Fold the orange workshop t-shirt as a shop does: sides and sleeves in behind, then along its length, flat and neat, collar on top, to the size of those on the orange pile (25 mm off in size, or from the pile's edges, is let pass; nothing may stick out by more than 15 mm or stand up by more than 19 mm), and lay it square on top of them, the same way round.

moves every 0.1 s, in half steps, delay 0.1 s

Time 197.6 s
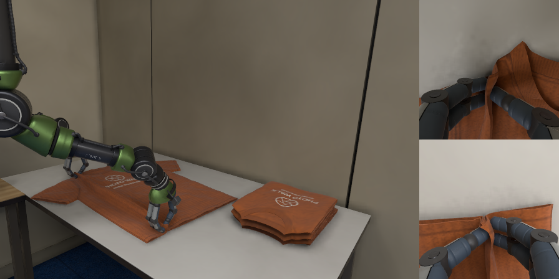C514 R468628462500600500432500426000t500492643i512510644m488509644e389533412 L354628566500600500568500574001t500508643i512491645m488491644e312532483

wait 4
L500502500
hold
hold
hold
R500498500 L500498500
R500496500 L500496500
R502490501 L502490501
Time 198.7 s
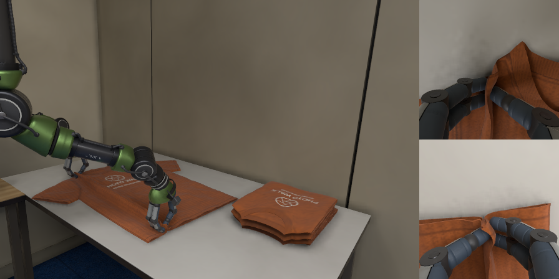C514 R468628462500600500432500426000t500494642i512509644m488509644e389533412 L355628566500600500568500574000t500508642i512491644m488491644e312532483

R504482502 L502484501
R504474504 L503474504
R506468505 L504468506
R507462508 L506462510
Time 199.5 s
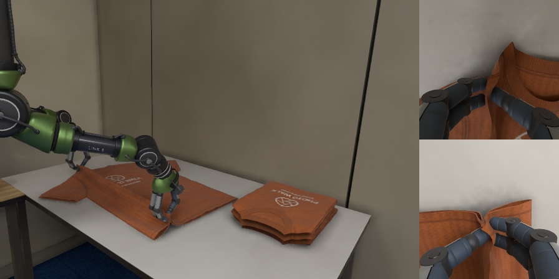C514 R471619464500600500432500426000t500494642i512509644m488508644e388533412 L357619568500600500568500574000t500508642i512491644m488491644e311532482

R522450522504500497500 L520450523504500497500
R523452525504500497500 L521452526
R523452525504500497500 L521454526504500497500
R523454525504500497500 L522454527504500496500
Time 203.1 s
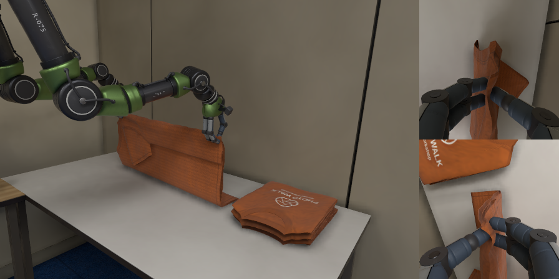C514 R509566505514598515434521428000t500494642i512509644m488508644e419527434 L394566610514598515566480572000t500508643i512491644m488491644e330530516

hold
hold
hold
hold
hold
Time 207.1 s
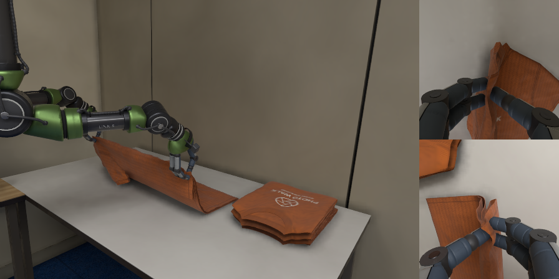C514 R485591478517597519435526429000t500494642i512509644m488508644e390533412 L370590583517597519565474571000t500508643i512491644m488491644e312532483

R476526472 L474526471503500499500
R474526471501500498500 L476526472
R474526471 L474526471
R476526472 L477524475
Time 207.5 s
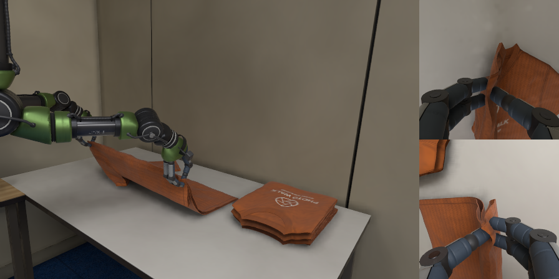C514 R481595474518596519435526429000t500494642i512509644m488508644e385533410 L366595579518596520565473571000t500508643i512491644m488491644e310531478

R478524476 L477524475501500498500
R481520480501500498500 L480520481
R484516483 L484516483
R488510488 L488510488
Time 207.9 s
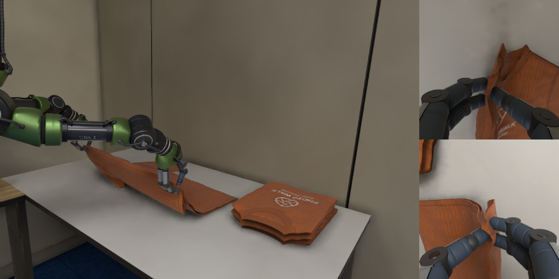C514 R477599470518596520435527429000t500494642i512509644m488508644e381532408 L362599575518596520565473571000t500508643i512491644m488491644e309530474

R493506492 L493506492
hold
R497500496
L496500498
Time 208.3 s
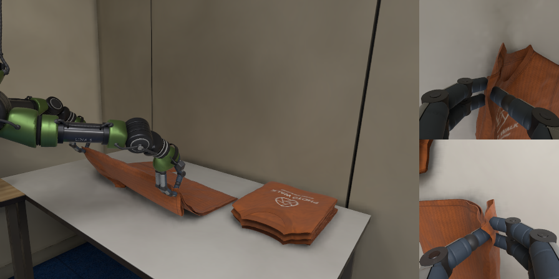C514 R476601469519596520435527429000t500494642i512509644m488508644e379532407 L361600574518596521565472571000t500508643i512491644m488491644e308530472

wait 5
R499500497 L498500499
R497502496 L497502496
R495506493 L495506493
R490510488503500499500 L490510488
R487514485 L487514487501500498500
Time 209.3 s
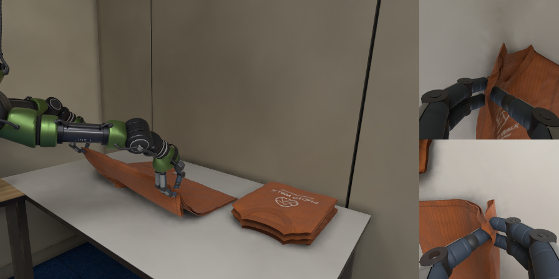C514 R476601469519596520435527429000t500494642i512509644m488508644e379532407 L361601574518596521565472571000t500508643i512491644m488491644e308530472

R484516483 L484516483
R481520480 L480520481503500499500
R479522479501500498500 L479522479503500499500
R478524476 L481520480
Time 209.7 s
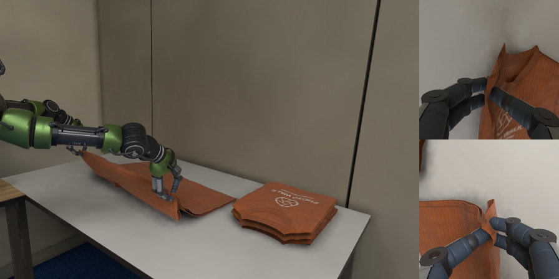C514 R474604466519596521435528429000t500494642i512509644m488508644e376531406 L358604571519596521565472571000t500508643i512491644m488491644e308529470

R480522477 L486514484
R486516484503500499500
R491508491 L496502498
hold
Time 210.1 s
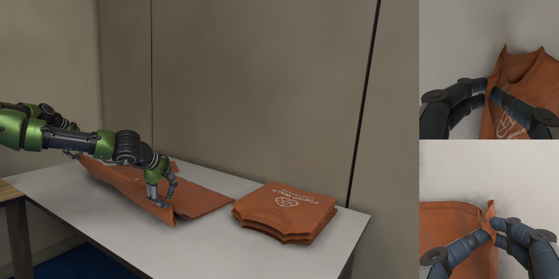C514 R470608463520596521435529429000t500494642i512509644m488508644e373531406 L356606569519596522565471571000t500508643i512491644m488491644e308528467

hold
hold
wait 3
R499500497 L498500499
R497502496 L497502496498500499500
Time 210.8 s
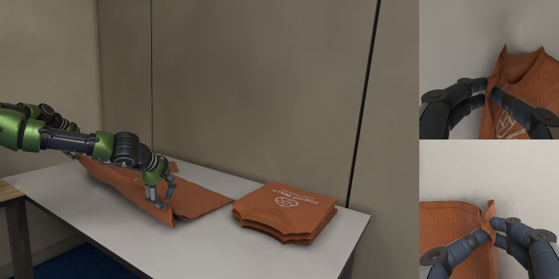C514 R470608462520596522435530430000t500494642i512509644m488508644e373531406 L356606569519596522565471571000t500508643i512491644m488491644e308528467

R496504496497500501500 L494506495495500502500
R493508492 L491508491490500502500
R490512488496500503500 L487514489487502503500
R487516485496500504500 L487518487483502503500
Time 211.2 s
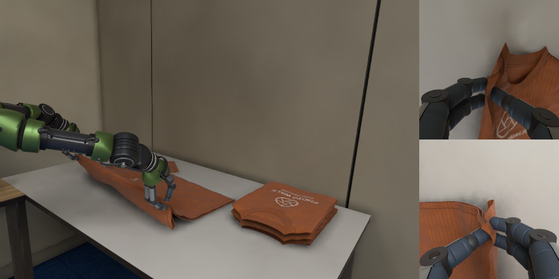C514 R469609462519596521435529429000t500494642i512509644m488508644e373531406 L355607568519596519565473571000t500508643i512491644m488491644e309528468

R486518484496500504500 L484520483482502505500
R484518483494500504500 L482522482479502505500
R482520482493500505500 L480524481479502505500
R483520480493500505500 L480524481482502505500
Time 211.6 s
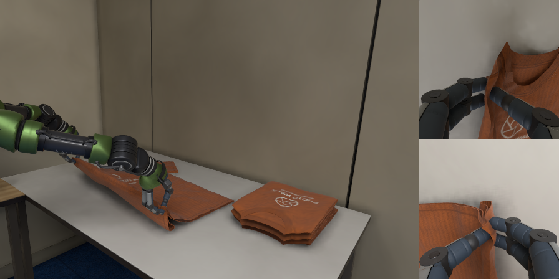C514 R467612459517597519435525429000t500494642i512509644m488508644e372530406 L353611565517598509566482573000t500508643i512491644m488491644e310529469

R483522480493500505500 L481524480484500505500
R481522480493500505500 L479524479484500505500
R481522480495500506500 L479524479485500504500
R481522480495500506500 L480524481487500503500
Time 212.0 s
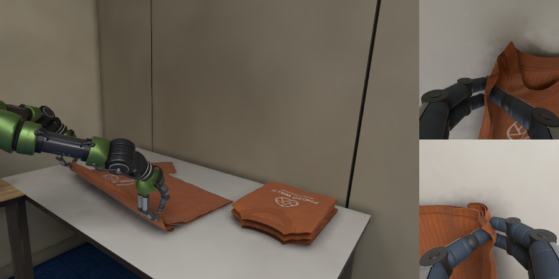C514 R464616456514598514434520428000t500494642i512509644m488508644e371530405 L350615562514599499567491574000t500508642i512491644m488491644e312530471

R483522480493500505500 L481524480489500504500
R481522480492500507500 L481524480489500504500
R481522480492500507500 L479524479489500504500
R480522477492500507500 L479522479489500504500
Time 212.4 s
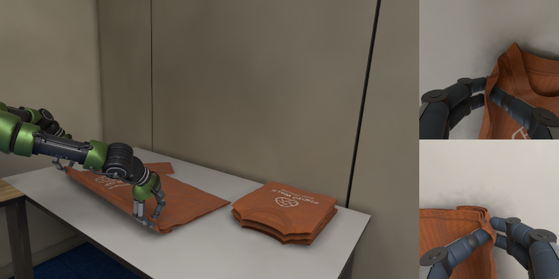C514 R461619453510599511433515427000t500494642i512509644m488508644e371530406 L347619558512599492567498574000t500508642i512491644m488491644e313530472

R480520477493500505500 L478520478491500505500
R480518477493500505500 L478520476490500506500
R480518477493500505500 L478518476491500505500
R479516479495500506500 L479514479491500505500
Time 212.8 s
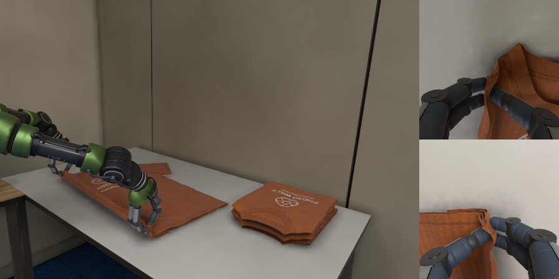C514 R458623449507600507433509427000t500494642i512509644m488508644e370530406 L343623555509599487567504574000t500508642i512491644m488491644e314530472

R483512480495500506500 L482510482494500504500
R486510484496500504500 L486510484494500504500
R490506488 L488508488
R493504492497500501500
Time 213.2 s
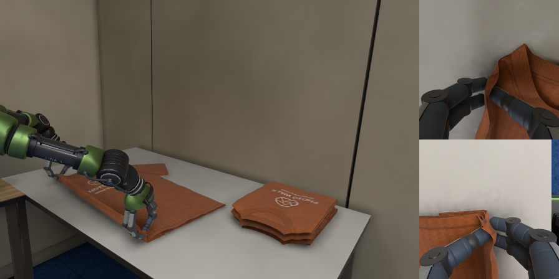C514 R455625446503600503433505426000t500494642i512509644m488508644e369530406 L340625551507598482567508574000t500508642i512491644m488490644e314530472

hold
L496500498
hold
hold
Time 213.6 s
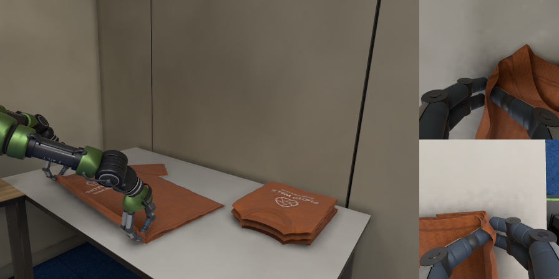C514 R454626445503600502433504426000t500494642i512509644m488508644e369530406 L339626550507598481567509574000t500508642i512491644m488490644e315530472

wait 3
R500500500 L500500500
hold
hold
R499498497t500519489i500484493m500485493 L498498499499500502500t500480489i500516493m500515493
R497496496t500501498i500500499m500500499 L496496498t500497497i500501498m500500498
R496496494t500480503i500518502m500518502 L496496496t500518503i500483502m500483502
R496496494t500472503i500524502m500525502 L496496496497500501500t500526503i500476502m500477502
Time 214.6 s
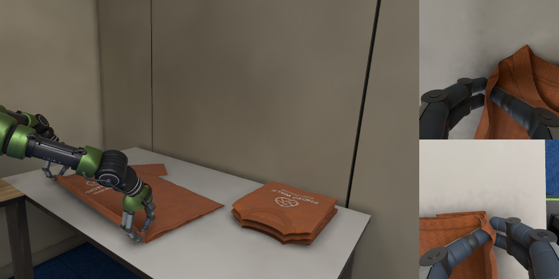C514 R454626445503600502433504426000t500493642i512509644m488509644e369530406 L339626550506598481567510574002t500509642i512490644m488489644e315530472

R496496494t500470503i500525502m500525502 L496494496t500529503i500476502m500477502
R496494496t500484502i500513501m500514501 L496494496496500503500t500515501i500486501m500487501
R496494496t500495500i500505500m500505500 L496494496t500505500i500495500m500495500
R496494496t500501500 Lt500499500
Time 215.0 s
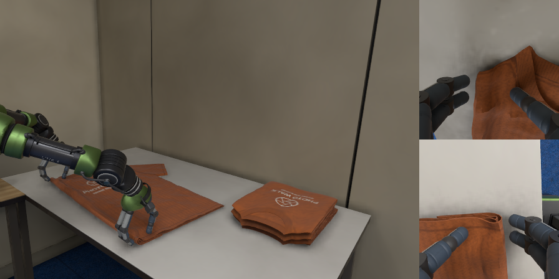C514 R454625444503600502433504426052t500464645i512533647m488534647e368530406 L338625550505598479567512573052t500536645i512467646m488467646e315530472

L497496496499500502500
R496498498
hold
R498500499
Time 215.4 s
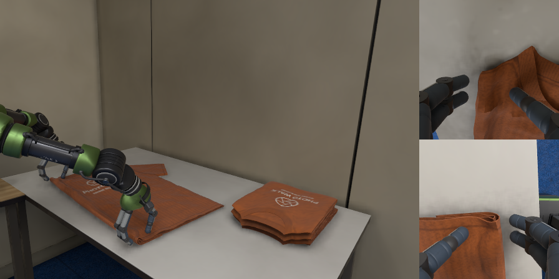C514 R453625444503600502433504426051t500465645i512533647m488533646e367529406 L338624549504598479567513573051t500534645i512467646m488467646e315530471

L500500500
hold
R500496500 L500496500
R500490500499500502500 L502490501
R503476504 L505476503502500501500
R505460507498500504500 L508460506503502504500
R509446513496500503500 L514446512504502504500
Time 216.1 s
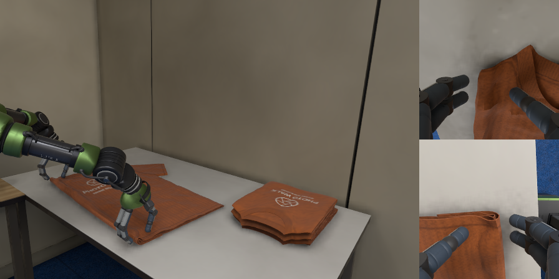C514 R453623444502600502433503426051t500465645i512533647m488533646e367529405 L339623549504598479567513573051t500534645i512467646m488467646e314530471

R514436522496500504500 L522436520506502505500
R522434531 L531434528509502504500
R531436540 L538438537510502503500
R540444546 L543444544510500503500
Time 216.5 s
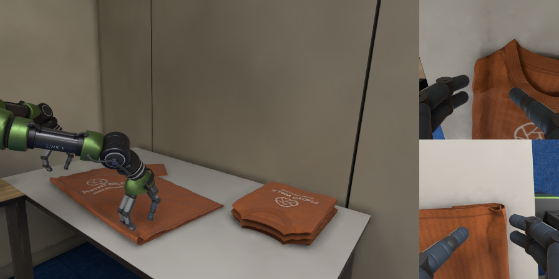C514 R455613447500600500433500426051t500465645i512533647m488533646e368529404 L342613552501598482567513573051t500534645i512467646m488467646e312529470

R546452552 L548452548508500502500
R551458554 L549458551509500500500
R552464557 L550464552509500500500
R552468557 L550468552507500499500
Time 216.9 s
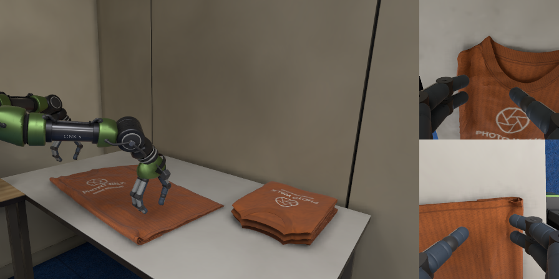C514 R463605455500600500432500426051t500465645i512533647m488533646e375531406 L349605560499599488567509573051t500534645i512467646m488467646e310530474

R554472558 L551472554507500499500
R553476560 L552476557508500497500
R555480561 L552480557507500499500
R555482561 L554484558507500499500
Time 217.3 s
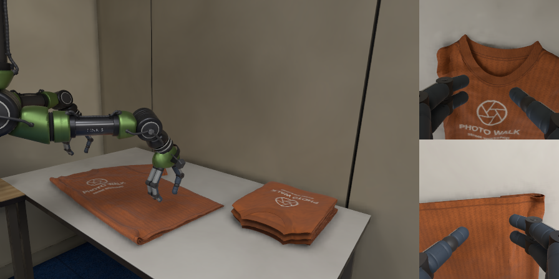C514 R472600465500600500432500426051t500465645i512533647m488533646e386533410 L358600570500600492567506574051t500534645i512467646m488467646e312532483

R555486561 L556486559507500499500
R555488561 L556488559
R555490561 L556490559507500499500
R557492561 L558492560
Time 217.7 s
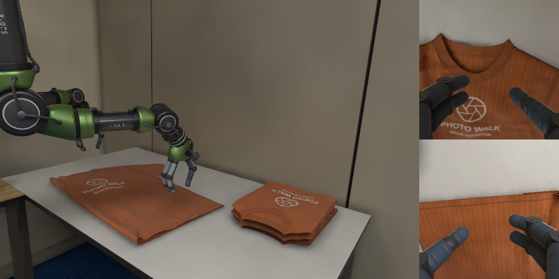C514 R481598476500600500432499426051t500465645i512533647m488533646e397533417 L367598580500600496567503574051t500534645i512467646m488467646e316533493

R557492561 L558494560504500500500
R553494560 L554494558504500500500
R548494553 L550496552
R539496544 L540496542
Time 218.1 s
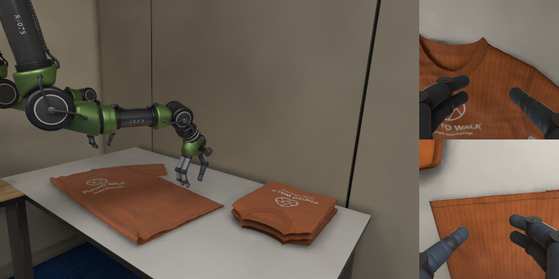C514 R491597486500600500433499426051t500465645i512533647m488533646e408531425 L377597590500600498567501574051t500534645i512467646m488467646e322532503

R527496531 L530496530
R515498519 L516496517
hold
R502498501 L502498501
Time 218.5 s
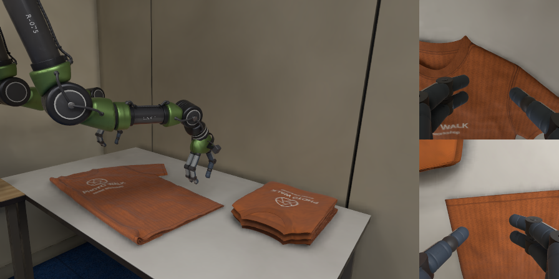C514 R497597492500600500432499426051t500465645i512533647m488533646e415529430 L383597596500600499567501574051t500534645i512467646m488467646e326531510

hold
hold
hold
R500504500 L498504499
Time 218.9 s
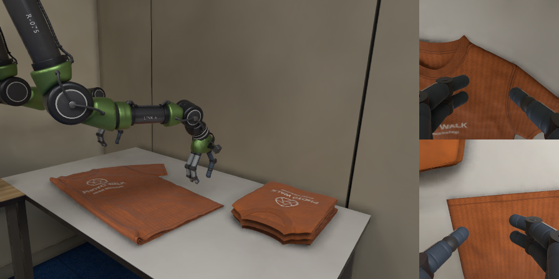C514 R497597493500600500433500426051t500465645i512533647m488533646e415529430 L383597596500600499567501574051t500534645i512467646m488467646e327531510

R498516499e504516502 L498516499e502516501
R498534499e502534501 L498534499e502534501
R499552497e502550501 L498552499e502550501
R499562497e504554502 L498562499e501554503
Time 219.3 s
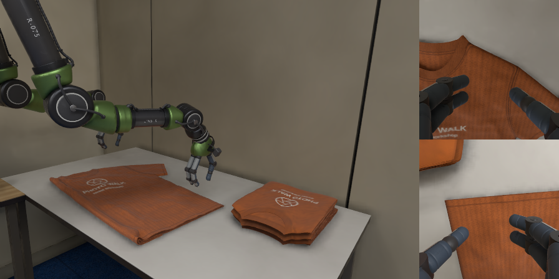C514 R497601493500600500433500426051t500465645i512533647m488533646e415531430 L383601596500600499567500574051t500534645i512467646m488467646e327533510

R499562497e504554502 L498562499e501554503
R498556499e504552502 L498558499e502554501
R498548499e502552501 L499548497e502554501
R498534499e502550501 L499534497e500550500
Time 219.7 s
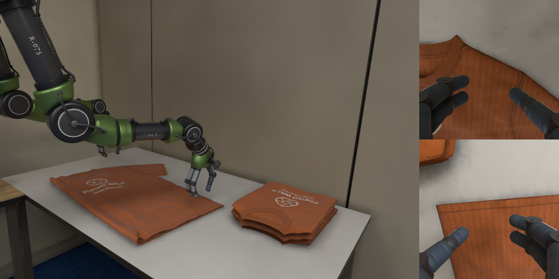C514 R497611493500600500433500426051t500465645i512533647m488533646e415540430 L383611597500600499567500574051t500534645i512467646m488467646e327542510

hold
hold
hold
hold
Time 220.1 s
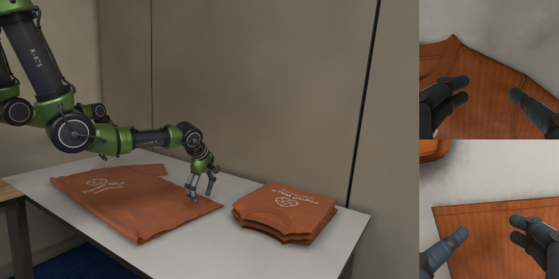C514 R497614493500600500432500426051t500465645i512533647m488533646e415546430 L383614596500600499567500574051t500534645i512467646m488467646e326549510

R498502499
R498504499 L500502500
R498506499 L500506500
R501510498 L498510499
R501514498 L497516501
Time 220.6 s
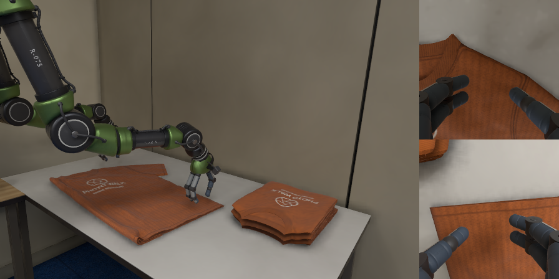C514 R497615493500600500433500426051t500465645i512533647m488533646e415546430 L384615596500600499567501574051t500534645i512467646m488467646e327549510

R500518500 L497520501502500501500
R498524499 L497522501
R498526499 L498524499
R498526499 L498526499
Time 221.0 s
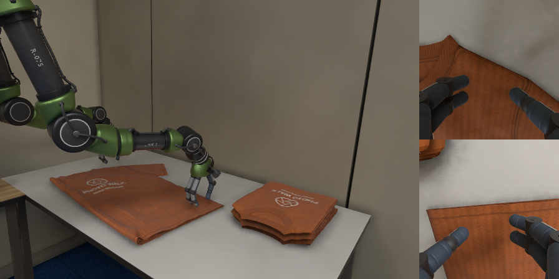C514 R497618493500600500433500426051t500465645i512533647m488533646e416546431 L383618597500600500567500574051t500534645i512467646m488467646e327549511

R498526499 L498528499
R498526499 L498528499
R498528499 L498526499
R499526497 L498526499
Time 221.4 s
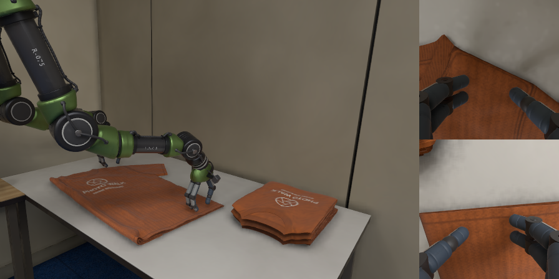C514 R497623493500600500432500426051t500465645i512533647m488533646e417545431 L383623597500600500567500574051t500534645i512467646m488467646e327548512

R501524498 L500522500
R501518498 L500520500
R498516499 L500514500
R498510499 L498510499
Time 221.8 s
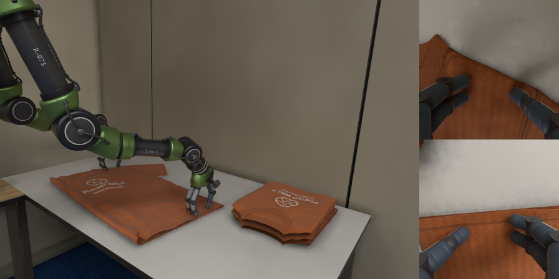C514 R497627493500600500433500426051t500465645i512533647m488533646e418545432 L383627597499600500567500574051t500534645i512467646m488467646e328548513

R498508499 L498506499
hold
hold
Lm500501501
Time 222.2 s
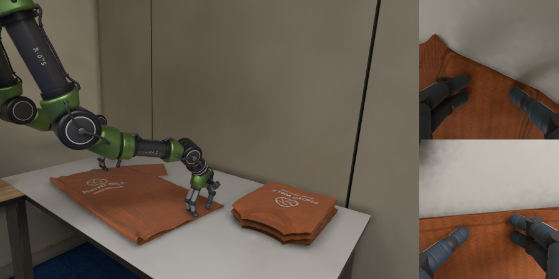C514 R497628493500600500432500426051t500466645i512533646m488533646e419544433 L383628597500600500567500574051t500534645i512467646m488467646e328548513

Rm500499501
Ri500499501 Li500500501
hold
R496504496t500508500i500492500m500492500 L497506496t500492500i500508500m500508500
R494506495t500512500i500488500m500488500 L495506493t500488500i500512500m500512500
R491506491t500512500i500488500m500488500 L492506489t500488500i500512500m500512500
R489506490t500505499i500496499m500495499 L488506488t500495499i500505499m500505499
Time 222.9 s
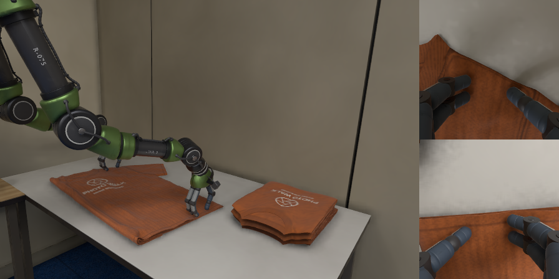C514 R497628493500600499433499426040t500471645i512529647m488529647e418545433 L383627597499600500567500574041t500529645i512471647m488471647e328548513

R488506488t500517494i500486496m500486496 L488506488t500483494i500514496m500514496
R488506488t500528487i500478492m500478492 L488506488t500472487i500522492m500522492
R488502488t500529486i500477492m500477492 L488504488t500471486i500523492m500523492
R490500488t500518492i500484495m500484495 L490500488t500483492m500516495
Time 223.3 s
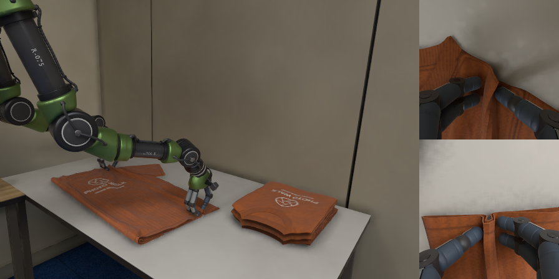C514 R495628491500600500433499426008t500489641i512514643m488514643e417545431 L382628595499600500567500574008t500511640i512486643m488486643e327549511

R488500488t500509497i500490498m500490498 L490498488t500492498i500509498m500509498
R490500488t500505500i500495500m500494500 L490498488t500497501i500504500m500505500
R491500491t500500502i500499501m500498501 L491500491t500501503i500501501m500501501
Rt500499502i500500501m500500501 Lt500503503i500500501m500500501
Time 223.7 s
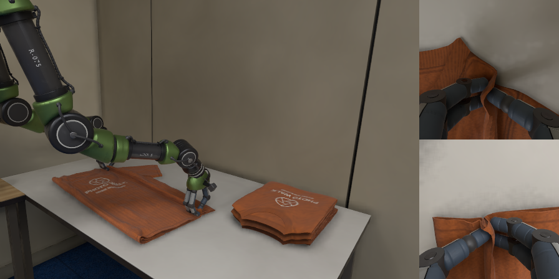C514 R494628490500600500432500426000t500492640i512510644m488510644e414546429 L380628594500600500567500574000t500506640i512490643m488490644e326549509

R496502496t500498502i500501501m500501501 L496502496t500503503i500499501m500499501
Rt500498502m500502501 Lt500503502
Rt500497502i500502501 Lt500503502i500498502m500498502
Rm500502501 Lm500497502
Rt500498501m500503501 Lt500503501
Rt500501500i500500501m500500501 L499504497500502500500t500499500i500501500m500501500
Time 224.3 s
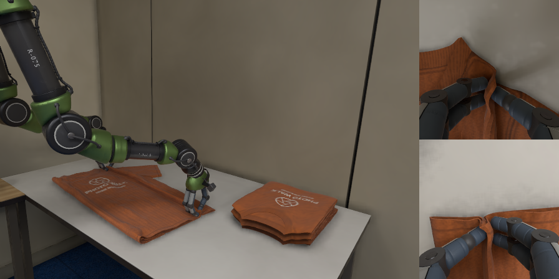C514 R494628489500600500432500426004t500489644i512511645m488510645e414547429 L380628593500600500567500574004t500510644i512490645m488490645e325549508

Rt500511495i500492497m500493497 Lt500488495i500508497m500508497
Rt500521488i500484493m500484493 Lt500478488i500516492m500516492
Rt500525484i500480490m500480490 Lt500475484i500520490m500520490
L498502499
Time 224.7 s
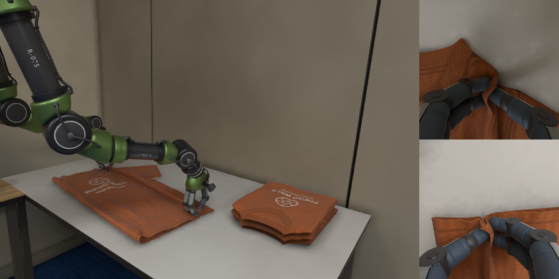C514 R493628489500600500432500426000t500492642i512508644m488509644e414547429 L380628593500600500568500573000t500506642i512492644m488492644e325549508

Rt500523486
Lt500478486
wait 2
R498500499 L498500499
R497496496 L497496496
R496492496 L496492496
R495486493 L494486495
R493480492 L492478494
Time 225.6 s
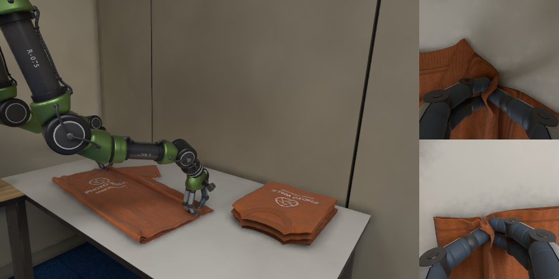C514 R493628489500600500432500426000t500493642i512507644m488508644e413547429 L379628593500600500568500573000t500506642i512493644m488493644e325549508

R492472489499500502500 L491472491499500502500
R491466487 L487468489
R488462483498500504500 L485464486496500503500
R484460479496500503500 L482460482
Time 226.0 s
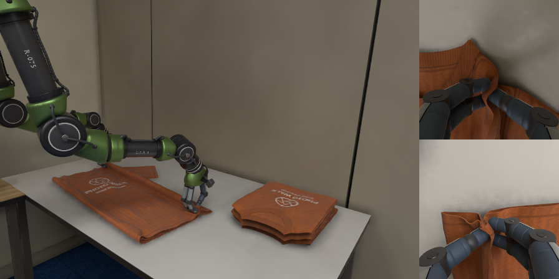C514 R492623487499600499433499426000t500493642i512507644m488508644e411547427 L378623591499600500568501573000t500506642i512493644m488493644e324550506

R482458478496500503500 L478458480496498503500
R479458474496500503500 L476458477496500503500
R478460473496500503500 L475460474496500504500
R478460473496500503500 L475460474
